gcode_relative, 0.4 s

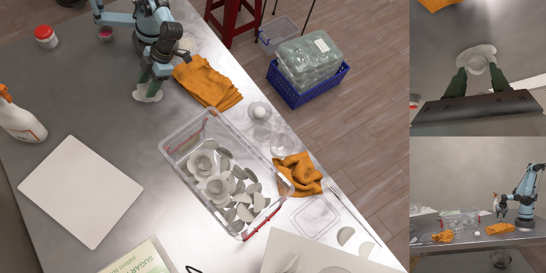R 209 5 49, 27 -39 -88, 82 57 0, 50. Camera 789 219 922, -44 -2 -90, -8 100 2

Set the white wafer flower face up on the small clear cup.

G91 G1 X0.3 Y-0.2 Z-8.7
